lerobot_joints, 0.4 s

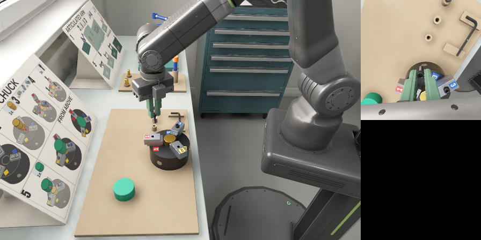R joints -23 39 91 -1 50 -117, 523 128 136, 0 -1 -100, -63 -78 0, 12. Torso joints 471. Base. Camera 275 678 602, 22 -74 -64, -95 -31 4
{"j1.pos": -23.4, "j2.pos": 38.6, "j3.pos": 91.3, "j4.pos": -0.6, "j5.pos": 50.1, "j6.pos": -117.4, "grip.pos": 11, "t1.pos": 471.0, "forward.pos": 0.0, "left.pos": 0.0, "turn_left.pos": 0.0}

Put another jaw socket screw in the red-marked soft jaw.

{"j1.pos": -30.9, "j2.pos": 36.1, "j3.pos": 91.1, "j4.pos": -0.1, "j5.pos": 52.6, "j6.pos": -148.5, "grip.pos": 0, "t1.pos": 470.9, "forward.pos": -0.1, "left.pos": 0.0, "turn_left.pos": 0.0}
